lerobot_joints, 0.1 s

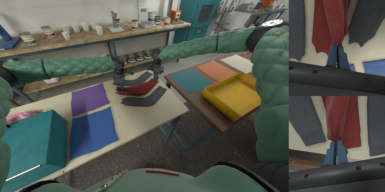R joints 100 35 -118 96 -84 68 -78, 813 -159 79, 0 0 -100, 70 71 0, 5. L joints 86 40 -98 109 83 -81 -28, 716 113 79, 0 1 -100, -99 13 0, 4. Torso joints 681. Base. Head -5 48. Camera 137 -7 621, 66 -6 -75, -9 -100 0
{"right_j1.pos": 100.1, "right_j2.pos": 35.4, "right_j3.pos": -117.7, "right_j4.pos": 96.0, "right_j5.pos": -83.9, "right_j6.pos": 67.5, "right_j7.pos": -78.2, "right_grip.pos": 5, "left_j1.pos": 85.6, "left_j2.pos": 39.9, "left_j3.pos": -98.0, "left_j4.pos": 109.2, "left_j5.pos": 82.6, "left_j6.pos": -81.2, "left_j7.pos": -27.5, "left_grip.pos": 4, "t1.pos": 681.3, "forward.pos": 0.0, "left.pos": 0.0, "turn_left.pos": 0.0, "pan.pos": -4.9, "tilt.pos": 48.0}

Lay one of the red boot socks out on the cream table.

{"right_j1.pos": 98.9, "right_j2.pos": 34.2, "right_j3.pos": -117.7, "right_j4.pos": 93.7, "right_j5.pos": -84.1, "right_j6.pos": 66.8, "right_j7.pos": -78.9, "right_grip.pos": 0, "left_j1.pos": 85.3, "left_j2.pos": 39.7, "left_j3.pos": -99.1, "left_j4.pos": 107.3, "left_j5.pos": 82.2, "left_j6.pos": -79.8, "left_j7.pos": -28.9, "left_grip.pos": 0, "t1.pos": 681.8, "forward.pos": 0.0, "left.pos": -0.1, "turn_left.pos": 0.0, "pan.pos": -4.9, "tilt.pos": 48.0}
